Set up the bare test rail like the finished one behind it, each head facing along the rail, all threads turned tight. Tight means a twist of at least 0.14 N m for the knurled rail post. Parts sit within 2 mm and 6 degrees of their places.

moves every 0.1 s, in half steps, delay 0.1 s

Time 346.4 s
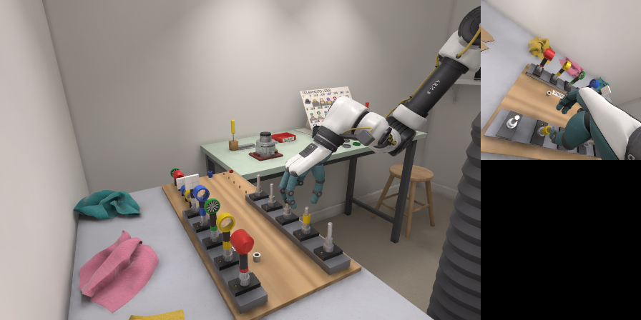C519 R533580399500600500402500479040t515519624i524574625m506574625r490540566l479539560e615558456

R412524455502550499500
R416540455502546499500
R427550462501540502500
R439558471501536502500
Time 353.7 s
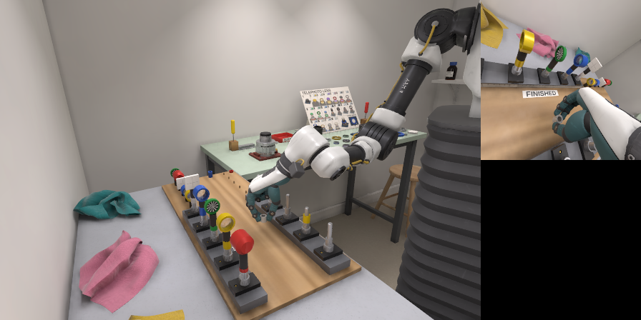C519 R511597411500600500403500525010t515534624i524560625m507559626r490543556l478542551e600560451

B484453517
B484454516
Rm499493497 B485454516
B486456515
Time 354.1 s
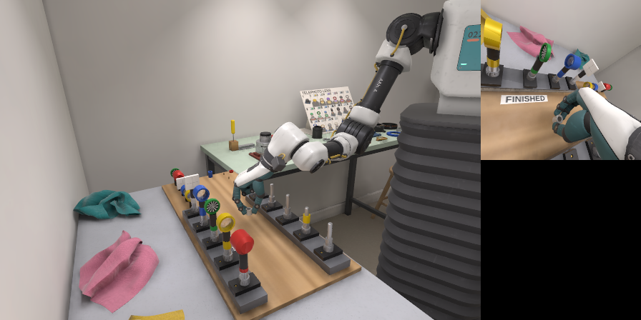C519 R501597421500600500402500520010t515534624i524560625m507559626r490543556l478542551e589560465

B486459515
B486461514
B488465513
B490468511
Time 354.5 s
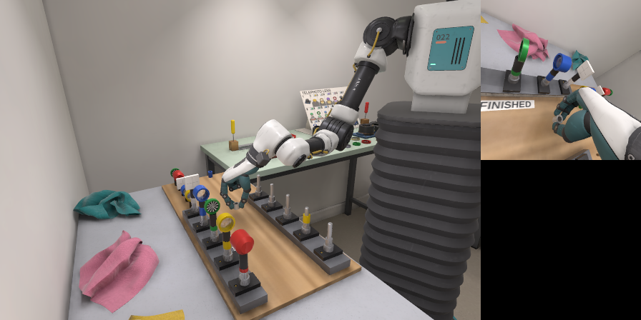C519 R493597429500600500401500516010t515534624i524560625m506558626r490543556l478542551e578560476

R502498499 B491473509
B492477508
B494483506
B496488504
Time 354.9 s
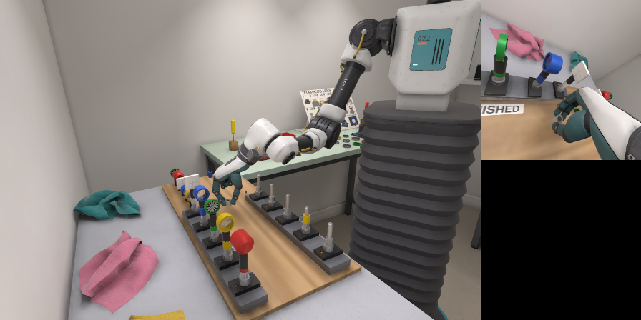C519 R487597433500600500401500513010t515534624i524560625m506558626r490543556l478542551e570560484

hold
hold
hold
hold
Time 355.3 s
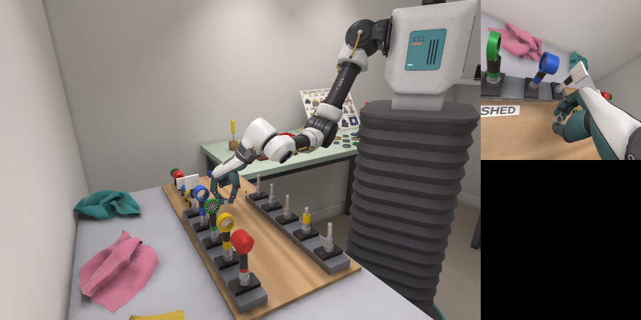C519 R486597434500600500401500513010t515534624i524559625m506558626r490543556l478542551e568560486

hold
hold
hold
Rt499509498
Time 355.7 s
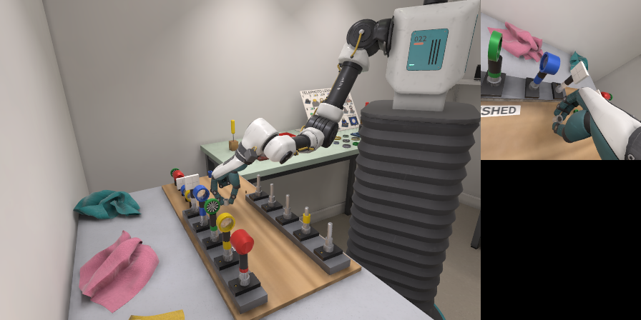C519 R486597434500600500401500513010t515534624i524559625m506558625r490543556l478542551e568560486

hold
hold
hold
R511486507
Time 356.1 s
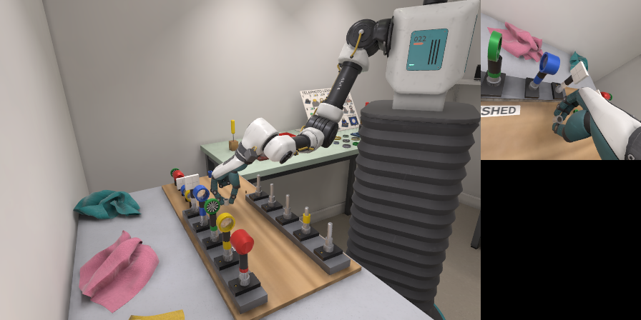C519 R486597434500600500401500513010t515533625i524559625m506558625r490543556l478542551e568560486

R521472516
R539450533
R558432545
R576428560t500511497m500493497
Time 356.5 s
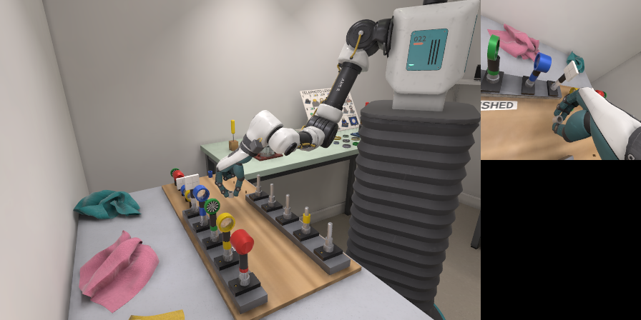C519 R491591438500600500401500513010t515533625i524559625m506558625r490543556l478542551e569561490

R585434567500502500500t500513496i499495499
R580454563t500514495i499494498m500492496
R567474551t500515495
R545492533m499491496
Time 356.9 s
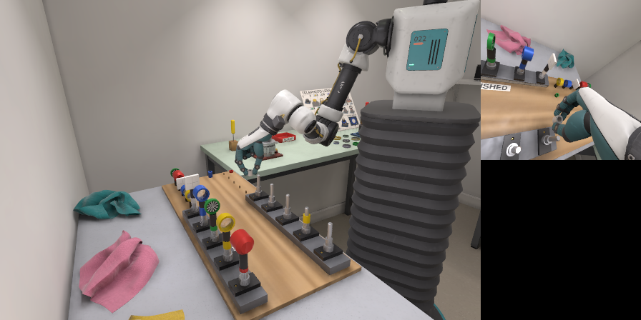C519 R506580451500600500401500514010t515534625i524559625m506558625r490543556l478542551e575564504

R528502518
R513504508t500512496i499495498m500492496
Rt500510497i499496499m500494497
R502498499
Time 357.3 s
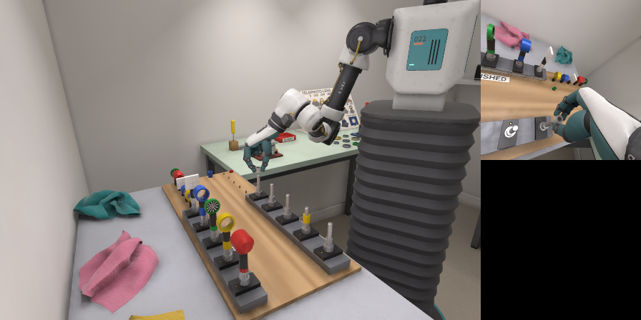C519 R511580455500600500401500514010t515533625i524558625m506558625r490543556l478542551e579565510

R502498499i499497499
hold
hold
hold
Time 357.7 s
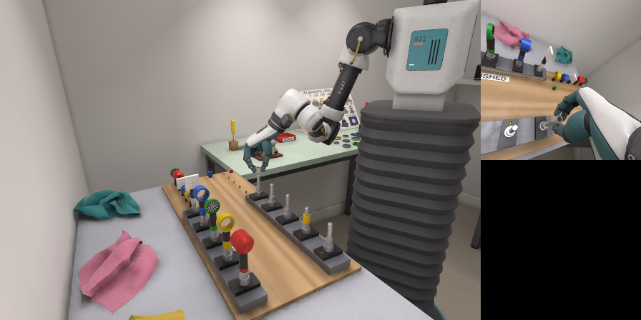C519 R511580455500600500401500514010t515533625i524559625m506558625r490543556l478542551e579565511

hold
hold
R501498497
hold
hold
R503498497
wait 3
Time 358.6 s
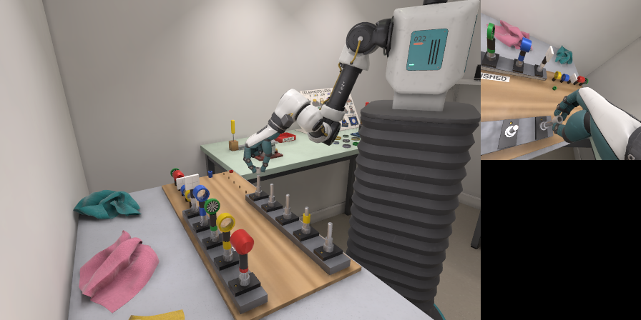C519 R511580455500600500401500514010t515533625i524559625m506558625r490543556l478542551e579565510

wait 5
R502500499
R502504499
R502508499
R504506499
R504506499
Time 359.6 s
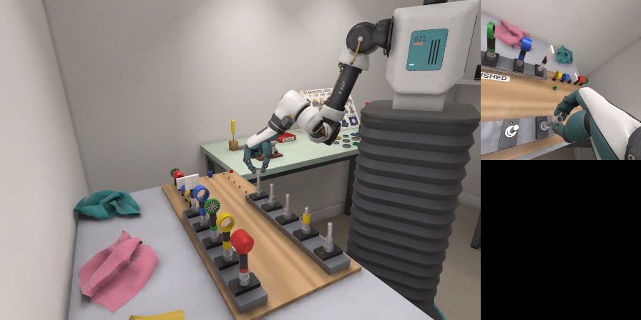C519 R511581455500600500401500514010t515533625i524559625m506558625r490543556l478542551e579565510

R502506499
R502508499
R502510499
R502510499
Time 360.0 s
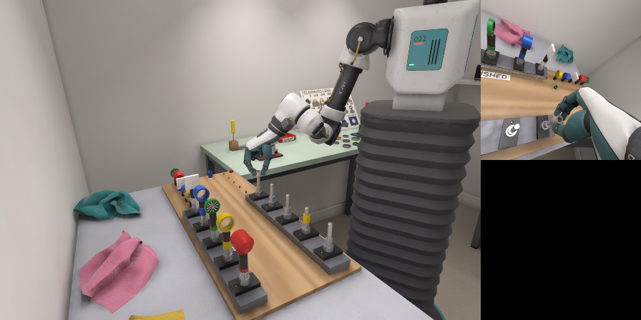C519 R511583455500600500401500514010t515533625i524559625m506558625r490543556l478542551e580565511

R502510499
R502508499
R502510499
R501510497
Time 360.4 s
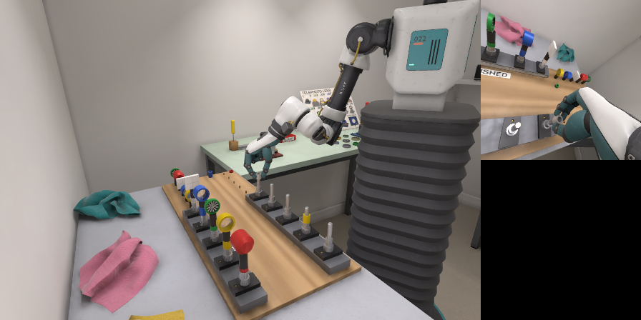C519 R511586455500600500401500514010t515533625i524559625m506558625r490543556l478542551e581566511

R501510497
R501508497
R502508499
R502510499
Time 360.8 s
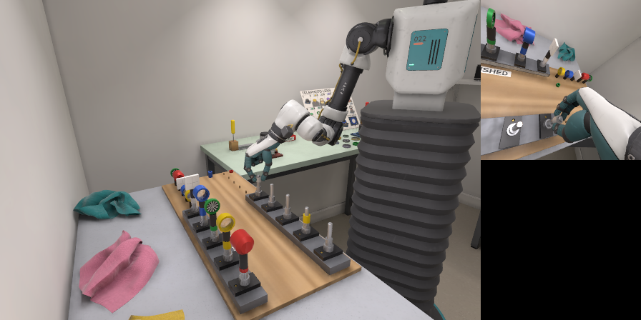C519 R511588455500600500401500514010t515533625i524559625m506558625r490543556l478542551e582566511

R502510499
R502510499
R502510499
R502510499
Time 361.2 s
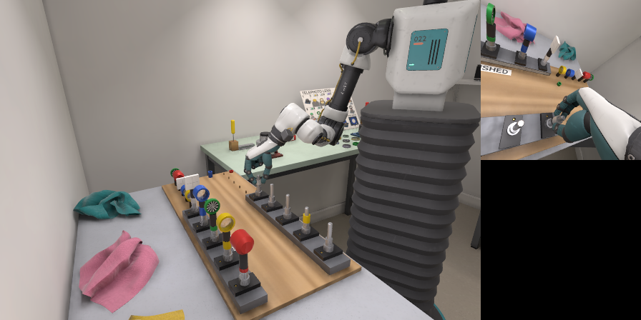C519 R511591455500600500401500514010t515533625i524559625m506558625r490543556l478542551e583566512

R501508497
R501504497
hold
hold
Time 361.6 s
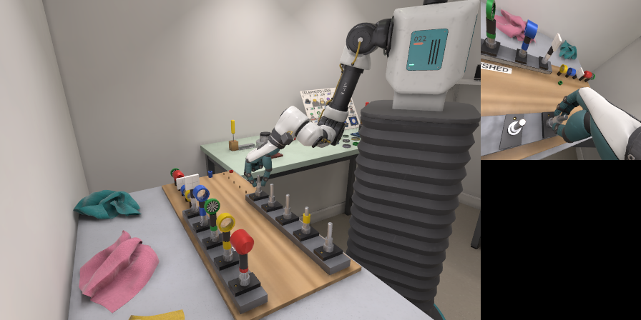C519 R511593455500600500401500514010t515533625i524559625m506558625r490543556l478542551e584566512

Rt500505499i500498500m500497499
Rt500499500i500499500m500499500
Rt500498500i500502500m500502500
Rt500496500i500504500m500504500
Rt500491500i500512500m500512500r500499502l500499501
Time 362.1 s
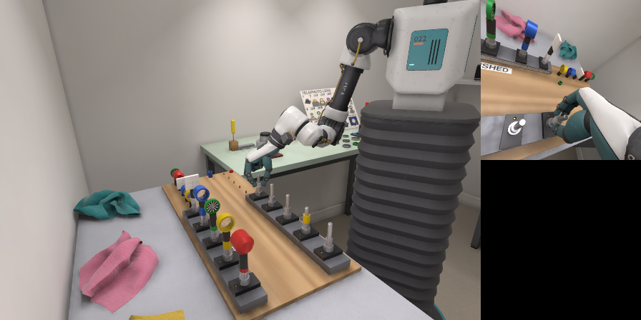C519 R511593455500600500401500514013t515531625i524559625m506558625r490543556l478542551e584566512

Rt500487499i500514500m500516500r500497503l500500503
Rt500490499m500512500r500499505l500499503
Rt500495500i500505500r500499503l501498506
Rt500499500r500500502
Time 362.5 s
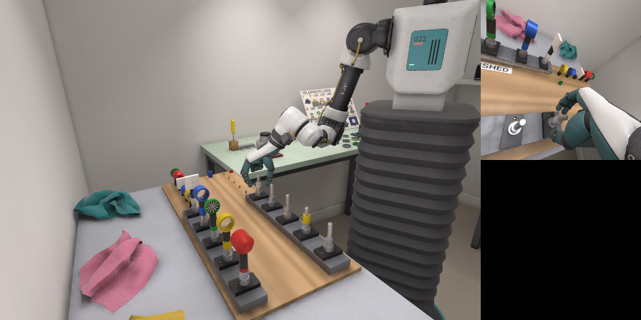C519 R511593455500600500401500514040t515519624i524574625m506574625r490541560l478541554e584566512

Rr500501504l500500503
Rr500500504l500500502
R502496499
R502494499
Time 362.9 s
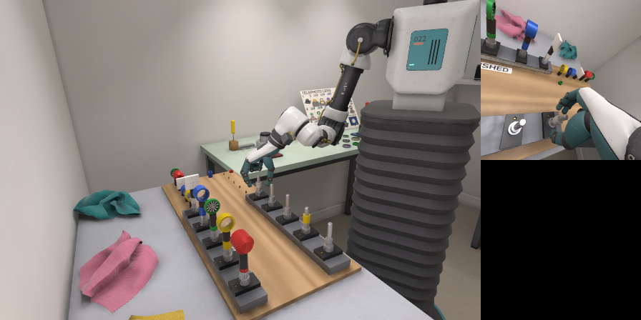C519 R511593455500600500401500514040t515519624i524574625m506575625r490541564l478540558e584566512

R502490499r500499501l501500501
R502476499r500499501
R501456497
R500446500r500500501
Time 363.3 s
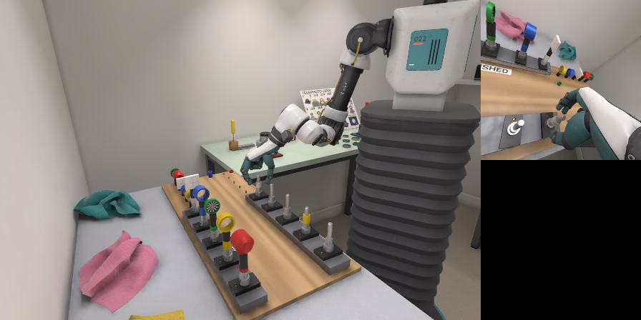C519 R511590455500600500401500514040t515519624i524574625m506575625r490540565l479539559e583566512

R497448503500502500500
R489460517500508500500
R477474531500516500500
R462486554500528500500
